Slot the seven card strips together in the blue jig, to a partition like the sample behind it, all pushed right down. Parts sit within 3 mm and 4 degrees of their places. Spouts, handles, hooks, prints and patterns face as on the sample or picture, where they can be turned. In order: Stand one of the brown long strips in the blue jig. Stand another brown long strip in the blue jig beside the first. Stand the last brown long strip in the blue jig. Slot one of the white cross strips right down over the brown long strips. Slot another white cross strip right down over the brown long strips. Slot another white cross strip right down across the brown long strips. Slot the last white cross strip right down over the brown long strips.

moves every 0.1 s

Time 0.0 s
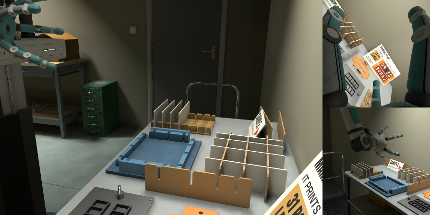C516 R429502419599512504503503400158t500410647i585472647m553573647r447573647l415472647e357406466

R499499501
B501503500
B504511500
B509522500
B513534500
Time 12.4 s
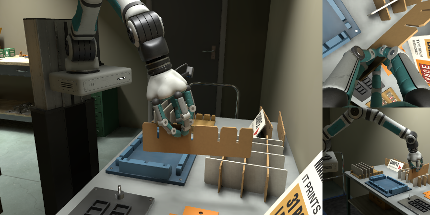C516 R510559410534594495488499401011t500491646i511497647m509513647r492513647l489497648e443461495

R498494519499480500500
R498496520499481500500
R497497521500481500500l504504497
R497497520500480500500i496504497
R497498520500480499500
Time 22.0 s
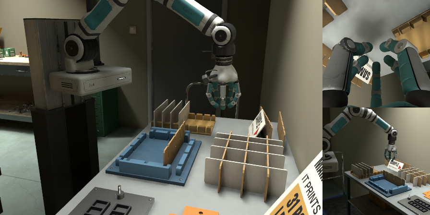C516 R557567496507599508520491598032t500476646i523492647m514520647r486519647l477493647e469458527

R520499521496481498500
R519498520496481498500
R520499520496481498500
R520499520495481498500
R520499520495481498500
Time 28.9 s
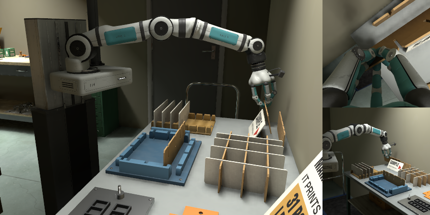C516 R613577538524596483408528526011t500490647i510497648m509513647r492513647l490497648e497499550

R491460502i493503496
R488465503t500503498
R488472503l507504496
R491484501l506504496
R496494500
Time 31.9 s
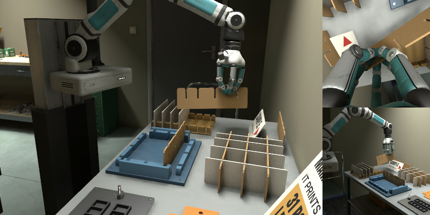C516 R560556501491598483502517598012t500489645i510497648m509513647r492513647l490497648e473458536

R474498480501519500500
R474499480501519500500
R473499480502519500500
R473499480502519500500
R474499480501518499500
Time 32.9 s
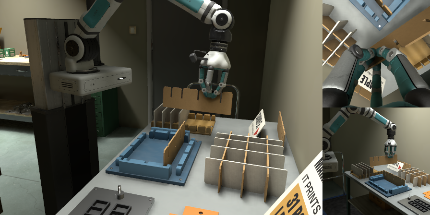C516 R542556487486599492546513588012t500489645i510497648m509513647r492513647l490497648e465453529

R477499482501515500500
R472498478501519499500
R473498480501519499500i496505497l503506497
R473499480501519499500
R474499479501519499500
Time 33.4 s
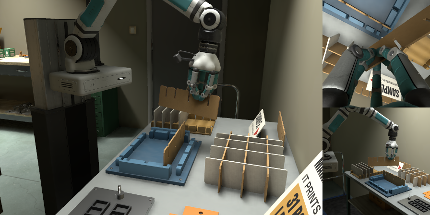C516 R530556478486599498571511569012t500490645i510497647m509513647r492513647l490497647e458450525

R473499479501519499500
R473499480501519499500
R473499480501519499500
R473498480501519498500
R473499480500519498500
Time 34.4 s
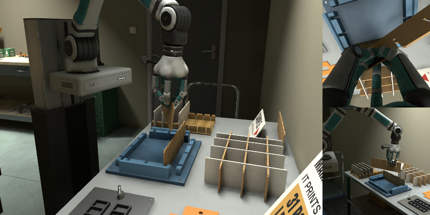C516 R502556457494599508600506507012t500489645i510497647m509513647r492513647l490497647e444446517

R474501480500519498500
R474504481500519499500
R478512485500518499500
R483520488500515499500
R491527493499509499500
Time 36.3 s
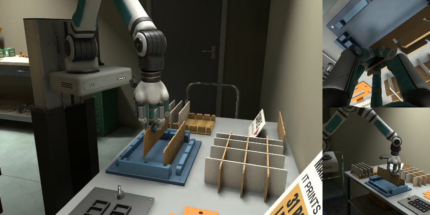C516 R490573447500600509596502471012t500489645i510497647m509513647r492513647l490497647e443450508

R498502500499500496500
R498502501499501495500
R498502501499501495500
R499504500
R499506501
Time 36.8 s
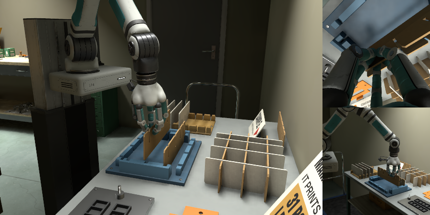C516 R490575447507599507595496470012t500489645i510497647m509513647r492513647l490497647e441449509

R500509501
R499511500
R499514500
R499514500
R499513501
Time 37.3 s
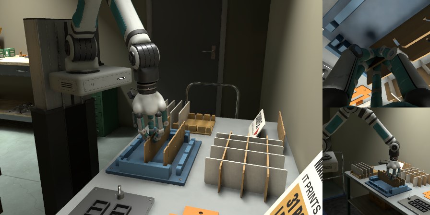C516 R490582447507599507595496470012t500489645i510497647m509513647r492513647l490497647e443452506

R499510501
R499507501
R499504500
R499502500
hold
hold
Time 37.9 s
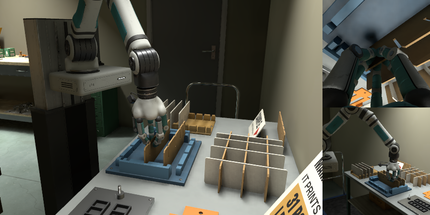C516 R490585447507599507595496470012t500489645i510497647m509513647r493513646l490497647e444453504

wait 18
Rl502506498
hold
Rt500501499i497505498m498496498r502495498l501506498
Rt500496500i503503499m500499499r499498499l496504500
Rt500489501i511500500m502502500r496502500l488501501
Rt500486501i514499500m504504500r495504500l485500501
Rt500490501i514498500m504504500r495504500l486499500
Rt500496500i509497500r495503500l490497500
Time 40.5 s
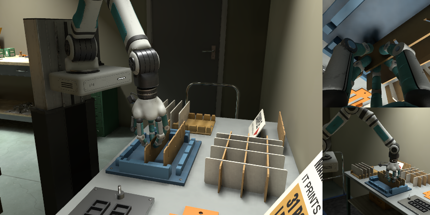C516 R490585447507599507595496470026t500476646i521496647m512517646r489516646l479497647e444453504

R499496501i503498500r498502500l496497499
R499488501t500501500i499499500l501498500
R500477501t500498500i501499500m502502500r499503500l499499500
R502466501499500499500i501499500l500499500
R511464503499500498500t500498501
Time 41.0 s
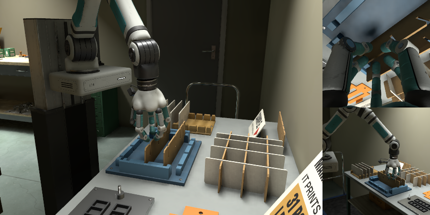C516 R491577447507600507595495470033t500475646i524494647m514519646r486520646l475494647e441450508

R528472506499500496500t500500501i500499500
R543483509499501495500m500501500
R550492511499501495500
R551496512499500495500i499499500l501499500
R551498512499500494500
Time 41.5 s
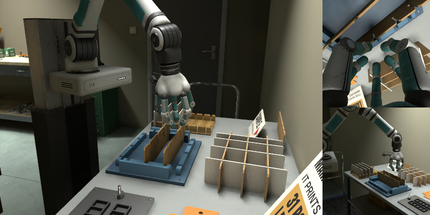C516 R513568452515599505594487470034t500475647i525493647m515520646r486520646l475493647e447450512

R551498511499501493500
R550498511500501493500
R550498511500500494500
R550498511500500494500
R551499511501500493500
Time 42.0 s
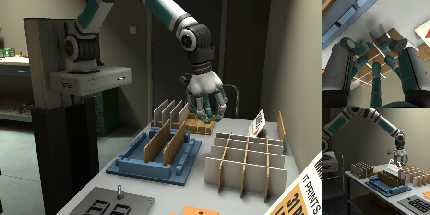C516 R541568457525597504592477469034t500475647i524492647m515520646r486521646l476492647e458456513

R550498511501500493500
R550498511501499493500
R550498511501499493500
R550499511501499493500
R550498511501499493500
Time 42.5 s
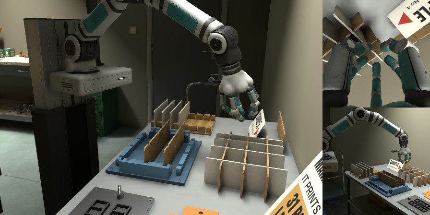C516 R569567463536593506590468469034t500475647i524492647m515520646r486521646l476492647e469467512

R550499510502499493500
R550500510503499493500
R547506509503499493500
R539517508502499494500
R526524506501499495500
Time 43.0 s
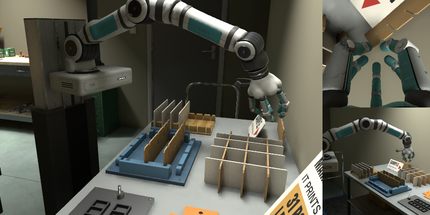C516 R595571468545589511586460470034t500475647i524492647m515520646r486521646l476492647e482486511

R512521503501500497500
R502512500
R498505498
hold
hold
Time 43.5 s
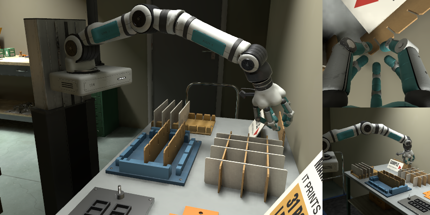C516 R598577469547587511585458469034t500475647i524492647m515520646r486521646l476492647e484492510

hold
hold
R498498500
R497498500
hold
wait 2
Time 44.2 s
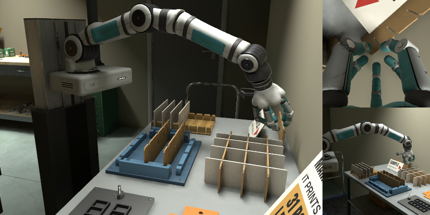C516 R598577469547587511585458469034t500475647i524492647m515520646r486521646l476492647e484491510

R503501498500499500500t500498500i502499500m502502500r498502500l498499500
R507505497500497500500
R508510496500497500500
R506512497500498499500i501500500
R503513498
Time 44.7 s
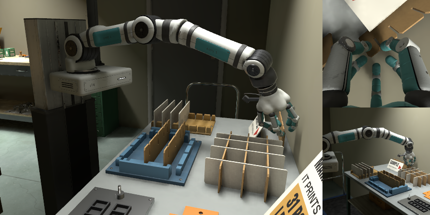C516 R602582468547587513586458473039t500473647i526491647m516522646r484522646l474492647e486501509

R500513499
R498512500
R498512500500500500500
R498510500
R498506500
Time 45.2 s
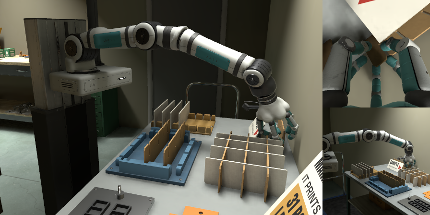C516 R602589467547587513586458473039t500473647i526492647m516522646r484522646l474492647e487506509

R498502500
hold
hold
Rt500502500i498501500m499499500r500499500l502501500
Rt500505500i495502500m497496500r502496500l505502500
Rt500505500
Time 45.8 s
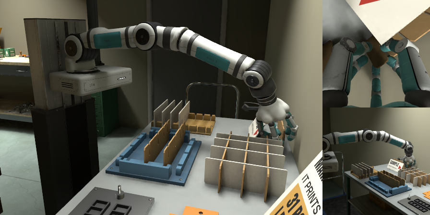C516 R602589467547587513586458473034t500476647i523493647m515520647r485521646l477493647e487507508

Rt500505500i495502500m497496500r503497500l505502500
Rt500505500i494502500m497496500r503496500l505502500
Rt500505500i494502500m497496500l505502500
Rt500505500i494502500m497496500r503496500l506502500
Rt500505500i494502499m497496500r503496500l506502499
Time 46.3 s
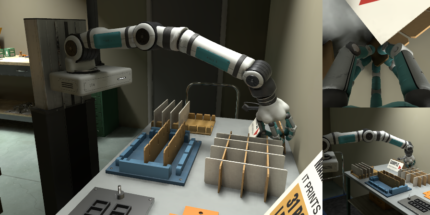C516 R602589467547587513586458473021t500483647i516495647m511515647r488516647l484495647e487507508

Rt500505500i494502499m497496500r503496500l506502499
Rt500505500i494502500m497496500r503496500l506501500
Rt500505500i494502500m500500499r502497500l505501500
Rt500505499i493503499m500500499r500500499l506502499
Rt500506500i491503501r500500499l507503500
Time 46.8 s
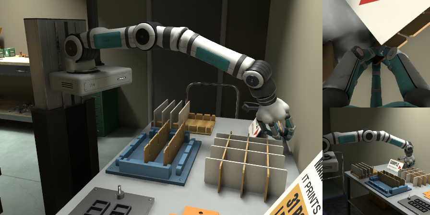C516 R602589467547587513586458473015t500489647i511497649m510515647r490514647l489496648e487507508

Rt500506499i491503500l508503501
Rt500507499l508502500
Rt500505496i490503493m497495497r504494497l508502494
Ri490502493m497494497
R499495500501499499500
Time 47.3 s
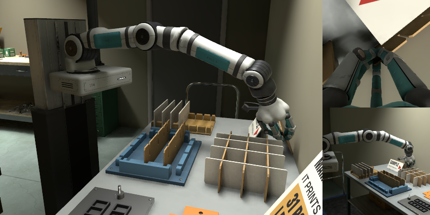C516 R602589467547587513586458473013t500491647i509498650m509514646r490514647l490498648e487507508

R498489500503499499500i491502495
R497480500503498499500
R496471500503497499500t500504498
R493461501502497499500i491503495
R491455502501497499500l506502496
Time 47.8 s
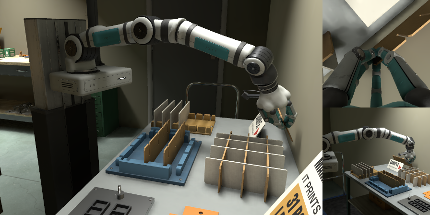C516 R601575468548586519587457475013t500490647i509498650m509514646r491514647l490498648e485502508

R489456503i492503495
R490465502
R493479501t500503497
Ri492504496
hold
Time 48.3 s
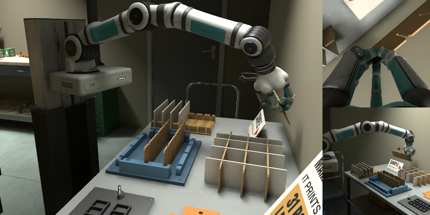C516 R598563469548586520587457475013t500490646i509498649m509514646r491514647l490498648e482490509

hold
Rl505503497
Ri493504496
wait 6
Rt500503498
hold
hold
Ri494505496
Rl504503497
hold
hold
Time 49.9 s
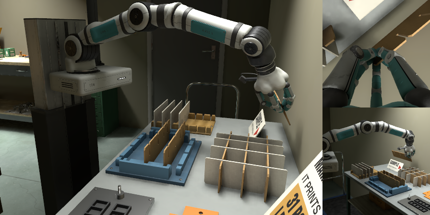C516 R598563469548586520587457475013t500490646i509498649m509514646r491514647l490498647e482490509

Rl504504497
hold
hold
hold
Rt500502498
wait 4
R492494504500496501500
R484488509500490502500
R477483513500485502500
